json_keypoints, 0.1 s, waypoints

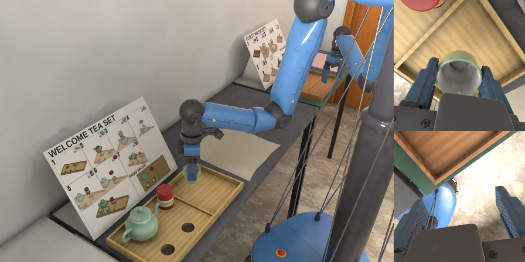R 401 -361 121, 4 -2 -100, 0 -100 2, 94. L 134 595 109, 1 0 -100, 89 -46 1, 56. Base. Camera -683 1070 863, 72 -44 -54, -51 -86 1
{"right": {"points": [396.3, -358.6, 240.7, 401.1, -303.9, 119.8, 401.1, -417.9, 121.9]}, "left": {"points": [133.1, 595.3, 229.3, 167.7, 577.5, 109.7, 100.8, 612.6, 109.0]}, "base": [0.0, 0.0, 0.000]}

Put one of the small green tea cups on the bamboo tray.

{"right": {"points": [396.6, -358.6, 240.4, 401.4, -303.9, 119.4, 401.4, -417.9, 121.6]}, "left": {"points": [115.0, 612.2, 228.2, 145.0, 598.3, 108.0, 85.1, 629.1, 108.4]}, "base": [0.3, 0.0, 0.000]}
